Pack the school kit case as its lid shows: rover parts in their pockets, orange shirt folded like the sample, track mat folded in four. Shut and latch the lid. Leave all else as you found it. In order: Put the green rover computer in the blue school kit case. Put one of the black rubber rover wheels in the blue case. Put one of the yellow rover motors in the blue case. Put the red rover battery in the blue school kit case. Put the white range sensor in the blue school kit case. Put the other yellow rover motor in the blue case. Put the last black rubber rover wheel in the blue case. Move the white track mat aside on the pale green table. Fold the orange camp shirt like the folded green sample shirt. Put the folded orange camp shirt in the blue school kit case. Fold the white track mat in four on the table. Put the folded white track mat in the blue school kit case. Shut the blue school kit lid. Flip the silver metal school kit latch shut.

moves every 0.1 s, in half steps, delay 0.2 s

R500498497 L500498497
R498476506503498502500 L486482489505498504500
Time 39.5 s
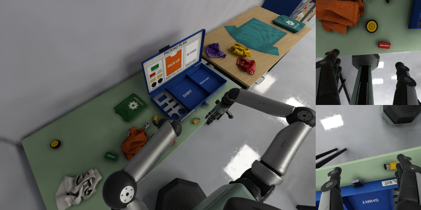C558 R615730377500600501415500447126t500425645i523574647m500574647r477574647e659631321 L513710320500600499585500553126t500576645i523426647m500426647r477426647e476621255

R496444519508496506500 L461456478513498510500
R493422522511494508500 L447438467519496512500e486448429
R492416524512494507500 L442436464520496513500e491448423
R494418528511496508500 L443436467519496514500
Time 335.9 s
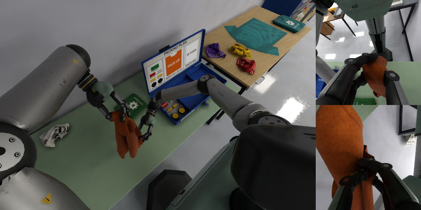C558 R482703323468518407595500467000t500499644i523488640m500516649r477494642e568632367 L472616314564567462429532437000t500500641i523512640m500489651r477512640e450544258

R523488513512508497500 L489506482500482503500
R524488515511508496500 L488506483502482501500
R522488514511506496500 L489508484502482501500
R522488514512506497500 L489508484500484503500
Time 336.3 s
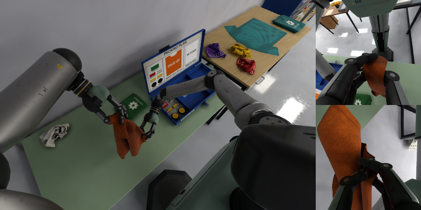C558 R487701326463528411592500462000t500500644i523488640m500516649r477493642e578627371 L470618311567568471438531428000t500500641i523512640m500489651r477512640e439548250

R522488514514508495500 L489506484500484503500
R523486513512508494500 L489506484500482503500
R522484511511506496500 L490506483500482503500
R517482510512506497500 L490506483500482503500
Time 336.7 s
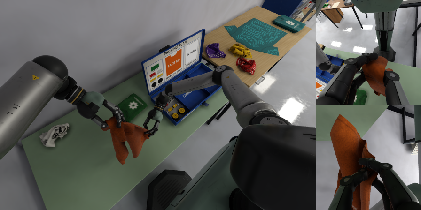C558 R491699330459537417590501456000t500500644i523488640m500517650r477493641e586621373 L467620309569569481447531421000t500500641i523512640m500489651r477511640e429554241

R517482510512508497500 L489508484500482503500
R517480510511508496500 L488508486502482501500
R519482512512508494500 L488506486502482501500
R518482513514506495500t500520486 L489506484500482503500
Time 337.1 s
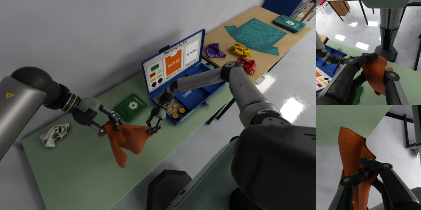C558 R495695333456546423587502451000t500501644i523488640m500517650r477492641e594616374 L464622307570571491458530414000t500500641i523512640m500489651r477511640e422561231

R519480512512506497500 L489508484500482503500
R516478509512508497500 L489506484500482503500
R514478508511508496500 L491506486500482503500
R512476507511506496500 L491506486502482501500
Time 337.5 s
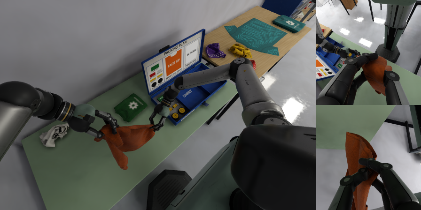C558 R499691337453554430584504447000t500502643i523488640m500517650r477492641e602611374 L461624304569572501470530409000t500500641i523512640m500489651r477512640e417567222

R512474507512506497500 L489506484502482501500
R512474507514508495500 L488506486500482503500
R512476507514508495500 L489508484500482503500
R514476508512506497500 L491508486500482503500
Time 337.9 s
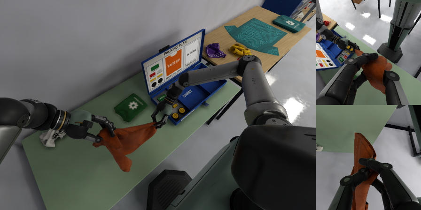C558 R502686339451562438581507442000t500502643i523488640m500517650r477492641e608607373 L459625302568573511482530406000t500500641i523512640m500489651r477512640e415572213

R514476508511508496500 L491506486500482503500
R511474506512508494500 L491506486500484503500
R509470504514506495500 L491508486500484503500
R508470503512506497500 L490508487502482501500
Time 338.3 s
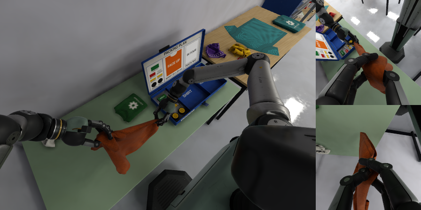C558 R504681341450569447578509438000t500502643i523488640m500517650r477492641e613603372 L456627299564574520495530405000t500500641i523512640m500489651r477512640e414576205

R509470502511508496500 L488506486502482501500
R509470502511508496500 L489506484500482503500
R508470503512506497500 L491506486500482503500
R508470503514506495500e503476502 L492506487500482503500
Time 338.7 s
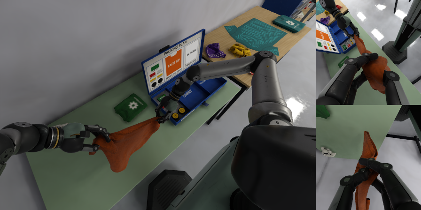C558 R506675342450575457575513435000t500502643i523488640m500517650r477492641e616600371 L453629297560575528507530405000t500500641i523512640m500489651r477511640e414580197

R508470503512508494500 L491508486500482503500
R506470499511508496500 L491508486500482503500
R504466498512508497500 L490508487500482503500
R503464500514508495500 L490506487500482503500
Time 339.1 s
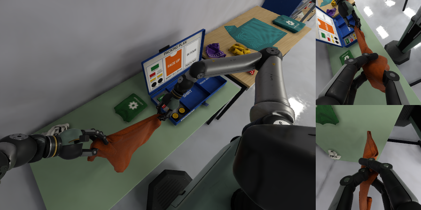C558 R507669343450580467571516432000t500502643i523488640m500518650r477492641e617595370 L451631294554576536519531407000t500500641i523512640m500489651r477512640e415583189

R501466498512506494500 L491506486500482503500
R502468497511506496500 L491506486500484503500
R501466498512508497500 L491506486500484503500
R504466498512508497500 L491506486500482503500
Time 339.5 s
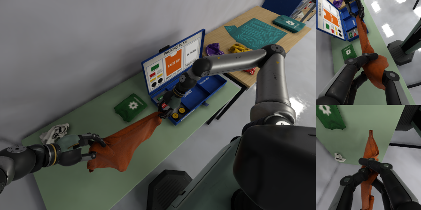C558 R507662343451584477568520430000t500502643i523488640m500518650r477492641e616591370 L448633292547577543531531410000t500500641i523512640m500489651r477512640e416585183

R502464497514508495500 L491506488502482504500
R499464494512508494500e475464503 L491508488502482504500
R496464495511508496500 L491508486500482503500
R495462494512506497500 L491506486502482501500
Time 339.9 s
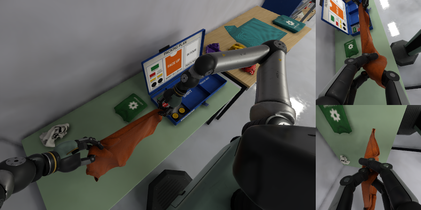C558 R508654343453587488564525428000t500502643i523488640m500518650r477492641e612585371 L446635290539578550542533416000t500500641i523512640m500488651r477512640e418588177

R496462492514506495500 L490506487502482501500
R496464492512508494500 L491506486500482503500
R495462494511508496500 L492506487500482503500
R498462493512508497500 L491506488500482503500
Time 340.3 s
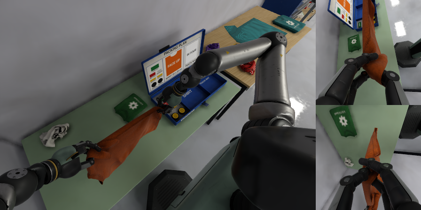C558 R506646342456590499561530427000t500502643i523488640m500518650r477493641e605577371 L443637287531578555553534422000t500500641i523512640m500488651r477512640e420591172

R498466493512508497500 L491506488500484503500
R499480494 L496502492499490502500
R501492498 L501500496
hold
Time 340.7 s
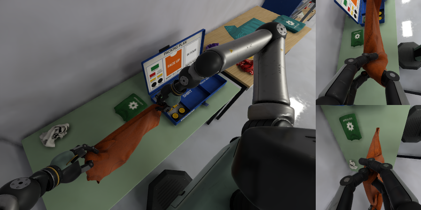C558 R505639341458590509558534426000t500502643i523488640m500518650r477494642e599570370 L440639285523578559562535430000t500500641i523512640m500488651r477512640e422593168

hold
hold
hold
hold
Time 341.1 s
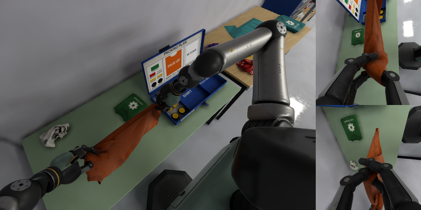C558 R505639341458591509558534426000t500502643i523488640m500518650r477494642e599570370 L440639285522578558562535430000t500500641i523512640m500488651r477512640e422593168

hold
hold
hold
hold
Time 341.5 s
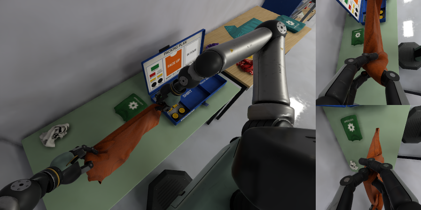C558 R505639341458591509558534426000t500502643i523488640m500518650r477494642e599570370 L440639285522578558562535430000t500500641i523512640m500488651r477512640e422593168

hold
hold
hold
hold
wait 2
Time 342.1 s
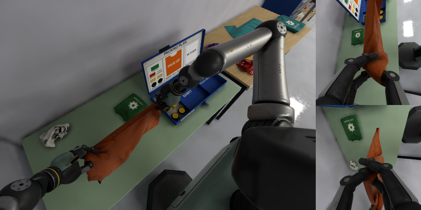C558 R505639341458591509558534426000t500502643i523488640m500518650r477494642e599570370 L440639285522578558562535430000t500500641i523512640m500488651r477512640e422593168

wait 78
R485498506501500498500 L485496506498498503500
R466496515 L466496515495496506500
R458498519e463490499 L458496519494496505500
R458498519 L458496519494496505500
R462496517500500500500 L460494517494496505500
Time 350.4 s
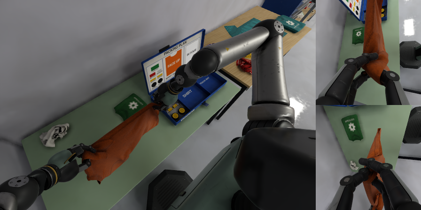C558 R500638343459591509559534426000t500502643i523488640m500518650r477494642e593569370 L436638287519580557562535430000t500500641i523512640m500488651r477512640e420591173

R464496515500500497500 L462494514494498505500
R464494515 L464494515494498508500
R462494517 L462494517494496508500e490476533
R461496518500502500500 L461494518494496505500e490478533
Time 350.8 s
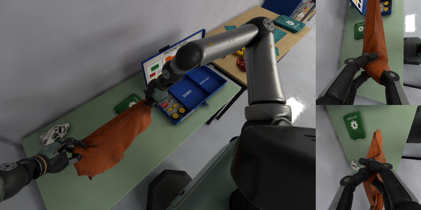C558 R490638347461592509559532426000t500502643i523488640m500518650r477494642e584568370 L426638292516583553562534429000t500500641i523512640m500488651r477512640e417588180

R461496518501502498500 L460494517494496505500
R461496518 L461496515492496507500
R461496518 L461494518494496508500
R462496517500500500500 L462494517495496506500
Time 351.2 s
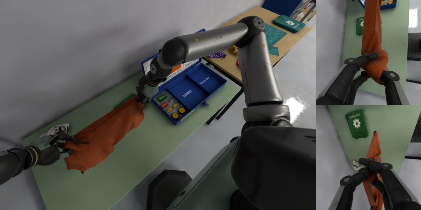C558 R481637351462592509559532426000t500502643i523488640m500518650r477494642e576567369 L416637296511586549562533429000t500500641i523512640m500488651r477512640e415584187

R462496517 L462494517494496505500
R462496517501500498500 L462494517492498507500
R463496519 L462494517492498507500
R461496518e461492485 L461494518495496506500
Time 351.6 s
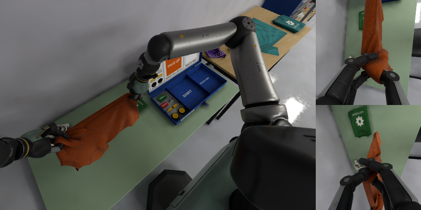C558 R471637355463592509560531426000t500502643i523488640m500518650r477494642e568567367 L407637300506589545563532429000t500500641i523512640m500488651r477512640e414581195

R461496518500502500500 L461494518495496506500
R462494517 L462494517492496507500e500478543
R467496517501500498500 L465494516494496505500e504470541
R482496511 L482494511
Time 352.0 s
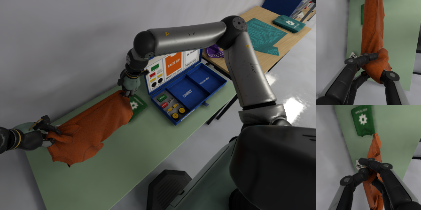C558 R462636359464593510560531426000t500502643i523488640m500518650r477494642e560565364 L398636304502591541563531429000t500500641i523512640m500488651r477512640e414577203

hold
hold
hold
hold
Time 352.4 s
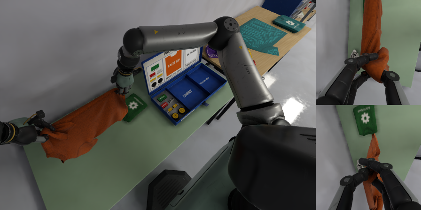C558 R457636361465593510561530426000t500502643i523488640m500518650r477494642e556565363 L393636306500592539563531429000t500500641i523512640m500488651r477512640e414575205

L503498500499500502500
R503500502
B499500500
B493502500
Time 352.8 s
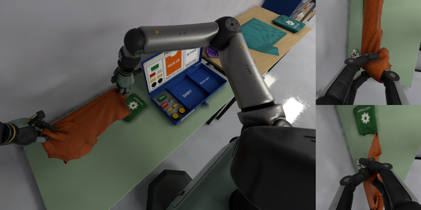C558 R458636361465593510560531426000t500502643i523488640m500518650r477494642e556565363 L394636306499592539563531428000t500500641i523512640m500488651r477512640e414575206

B483504500
L506494492 B473506499
B465508499
B457510499
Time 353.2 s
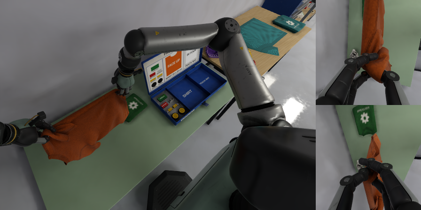C558 R459637359465593510560530426000t500502643i523488640m500518650r477494642e560565357 L395637303499592539563530428000t500500641i523512640m500488651r477512640e417575199

B450512499
B445513499
B440514499
B436515498
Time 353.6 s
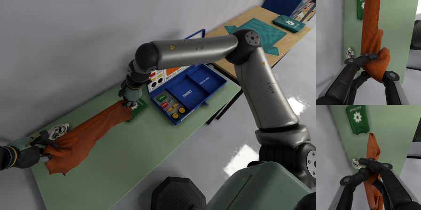C558 R470635339465593510560531426000t500502643i523488640m500518650r477494642e571565337 L406636284499592539562531428000t500500641i523512640m500488651r477512640e428575180

B435515498
B435515499
B437515499
B439515499
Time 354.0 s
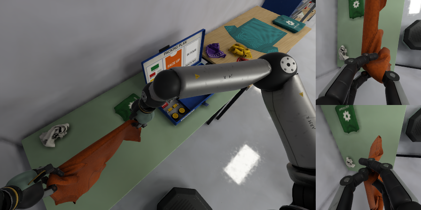C558 R484636314465593510560531426000t500502643i523488640m500518650r477494642e585565311 L419636259500592539562531428000t500500641i523512640m500488651r477512640e441575155

B442514499
B449512499
B454511499
B462509499
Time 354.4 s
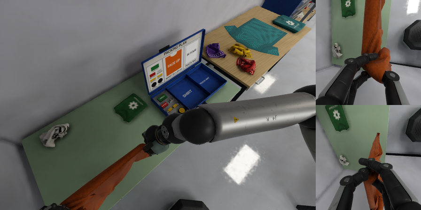C558 R497635289465593511560531426000t500502643i523488640m500518650r477494642e597565287 L432636235500592539562531428000t500500641i523512640m500488651r477512640e453575133

B470507499
B480505499
B490502500
hold
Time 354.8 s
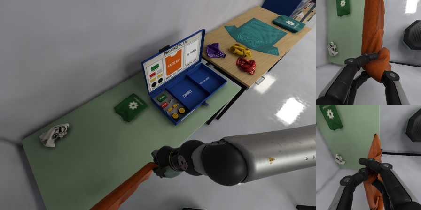C558 R505635275465593511559531426000t500502643i523488640m500518650r477494642e603565275 L440636221500592539562531428000t500500641i523512640m500488651r477512640e459575121

hold
hold
hold
hold
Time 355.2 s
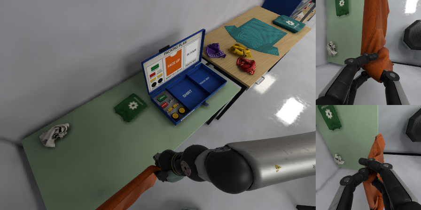C558 R505636276465593510559530425000t500502643i523488640m500518650r477494642e604565274 L440636221500592539562531427000t500500641i523512640m500488651r477512640e459575120

hold
hold
hold
hold
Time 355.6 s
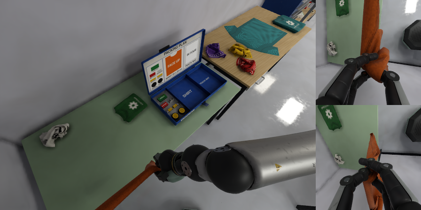C558 R505635274465593511559531426000t500502643i523488640m500518650r477494642e604565274 L440636220500592539562531428000t500500641i523512640m500488651r477512640e459575119

hold
hold
R505496496
hold
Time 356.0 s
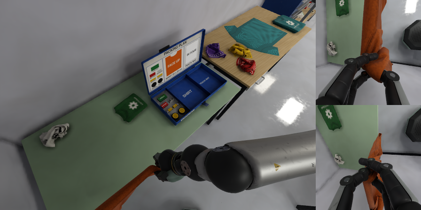C558 R505636275465593510559531426000t500502643i523488640m500518650r477494642e604565274 L440636220500592539562531428000t500500641i523512640m500488651r477512640e459575120

L504496498
hold
hold
hold
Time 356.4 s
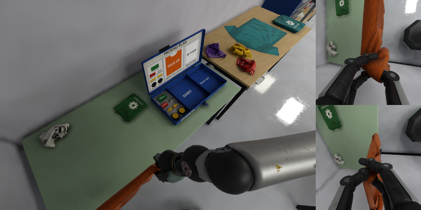C558 R505636274465593511559531426000t500502643i523488640m500518650r477494642e604565274 L440636220500592539562531428000t500500641i523512640m500488651r477512640e459575119

hold
hold
hold
hold
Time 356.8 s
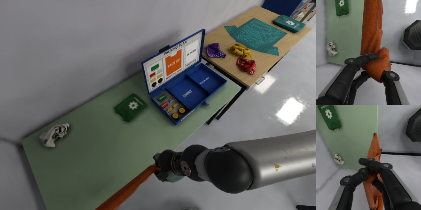C558 R505636275465593510559531426000t500502643i523488640m500518650r477494642e604565274 L440636220500592539562531428000t500500641i523512640m500488651r477512640e459575119

hold
hold
hold
hold
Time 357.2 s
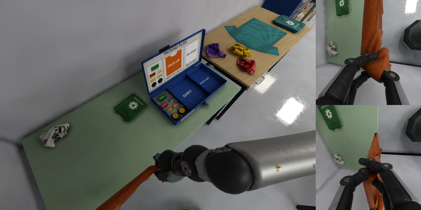C558 R505636274465593511559531426000t500502643i523488640m500518650r477494642e604565274 L440636220500592539562531428000t500500641i523512640m500488651r477512640e459575119

hold
hold
hold
hold
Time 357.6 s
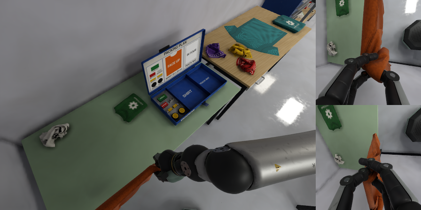C558 R505636275465593511559531426000t500502643i523488640m500518650r477494642e604565274 L440636220500592539562531428000t500500641i523512640m500488651r477512640e459575119

hold
hold
hold
hold
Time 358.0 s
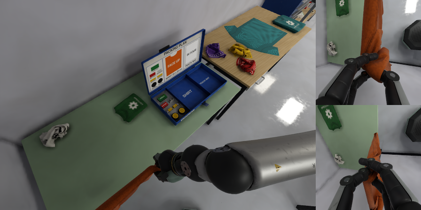C558 R505636275465593511559531426000t500502643i523488640m500518650r477494642e604565274 L440636220500592539562531428000t500500641i523512640m500488651r477512640e459575119

hold
hold
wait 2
R506502499 L504502498
R506512499e497516500 L504512498e500514507
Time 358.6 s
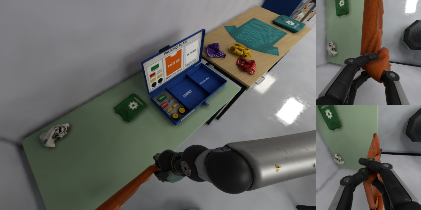C558 R505636275465593511559531426000t500502643i523488640m500518650r477494642e604565274 L440636220500592539562531428000t500500641i523512640m500488651r477512640e459575119

R504524501e496530499 L503522500e500526507
R504534501e496540499 L503532500e500536507
R504542501e497544500 L503542500e500542507
R504552501e496550502 L504552498e498548506
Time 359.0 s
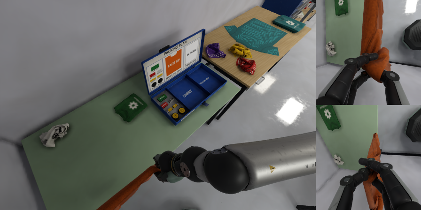C558 R505641275465593511559531426000t500502643i523488640m500518650r477494642e604570274 L440641220500592539562531428000t500500641i523512640m500488651r477512640e459580120

R506546499e496546502 L504544498e498544506
R506534499e497538500 L503532500e500536507
R506532499e496538499 L504532498e500534507
R506534499e496540499 L504534498e501536506
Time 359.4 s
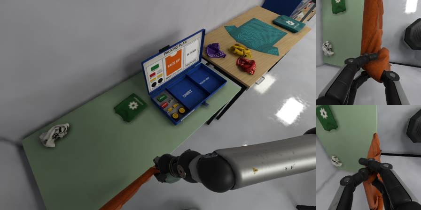C558 R505651275465593510559531426000t500502643i523488640m500518650r477494642e604580275 L440651220500592539562531428000t500500641i523512640m500488651r477512640e459589119

R504538501e496542499 L504538498e500540507
R504536501e496540499 L503536500e500540507
R503534500e496540499 L503534500e500536507
R503532500e497538498 L503532500e500534507
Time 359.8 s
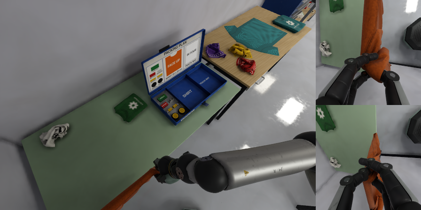C558 R505660275465593511559531426000t500502643i523488640m500518650r477494642e604588275 L440660220500592539562531428000t500500641i523512640m500488651r477512640e459598119

R506536499e498540499 L504534498e500538507
R506540499e497544500 L504540498e500542507
R504540501e497544500 L503538500e500540507
R504540501e497544500 L503538500e500540507
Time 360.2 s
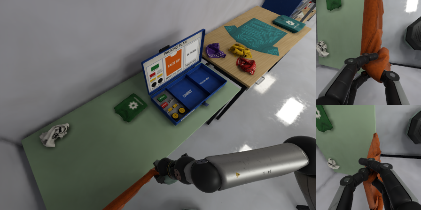C558 R505668274465593511559531426000t500502643i523488640m500518650r477494642e604597275 L440669220500592539562531428000t500500641i523512640m500488651r477512640e459606119

R504538501e497542500 L503536500e501540506
R506536499e497542500 L504536498e501540506
R506536499e496542499 L504536498e501540506
R503532500e497540498 L501532498e500538507
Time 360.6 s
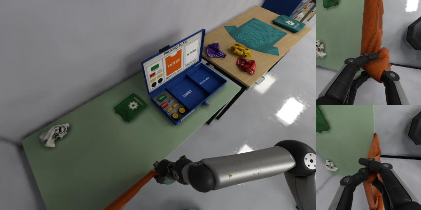C558 R505678275465593511559531426000t500502643i523488640m500518650r477494642e604606275 L440678220500592539562531428000t500500641i523512640m500488651r477512640e459615119

R503522500e497534498 L501522498e501532508
R504512501e497520498 L503512500
hold
hold
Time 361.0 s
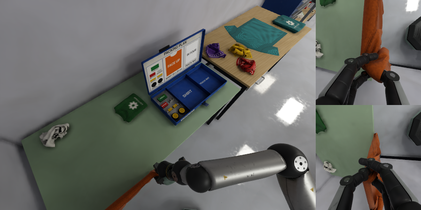C558 R505683275465593510559531426000t500502643i523488640m500518650r477494642e604613274 L440683220500592539562531428000t500500641i523512640m500488651r477512640e459622120

L504498498
hold
R503500500
hold
hold
